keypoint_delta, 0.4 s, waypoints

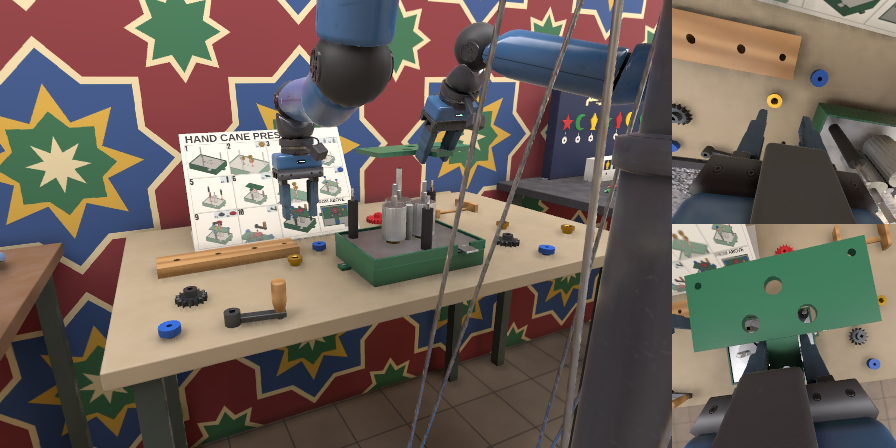R 198 111 856, -19 86 46, 92 -1 39, 44. L -81 222 838, 0 100 0, 92 0 39, 47. Base. Camera 337, -1 29 96, 100 2 0

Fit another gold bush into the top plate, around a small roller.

R503500501508497506490498498 L502500502500500500500500500 B487522498
